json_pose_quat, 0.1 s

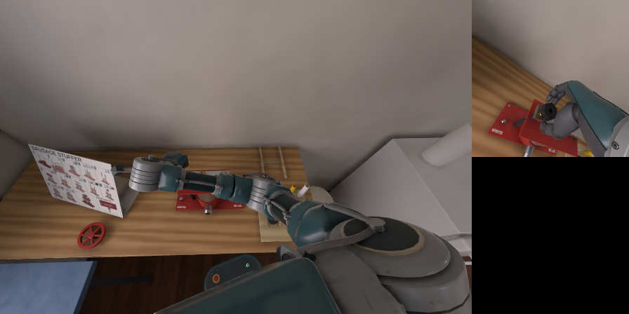R 484 81 281, 2 -3 -100, 92 -39 3, 44, tips 14 17 124, 24 76 125, 6 76 125, -10 41 58, -22 41 52. Base. Camera 121 -25 838, 53 -19 -83, -33 -94 0
{"arm": {"position": [0.484, 0.081, 0.281], "rotation": [0.017, 0.834, 0.552, 0.001], "gripper": 0.044, "thumb": [0.014, 0.017, 0.124], "index": [0.024, 0.076, 0.125], "middle": [0.006, 0.076, 0.125], "ring": [-0.010, 0.041, 0.058], "little": [-0.022, 0.041, 0.052]}, "base": [0.000, 0.000, 0.000]}

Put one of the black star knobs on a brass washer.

{"arm": {"position": [0.485, 0.081, 0.280], "rotation": [0.017, 0.831, 0.555, 0.001], "gripper": 0.047, "index": [0.024, 0.078, 0.125], "middle": [0.006, 0.078, 0.125], "ring": [-0.010, 0.041, 0.061], "little": [-0.021, 0.039, 0.056]}, "base": [0.000, 0.000, -0.001]}
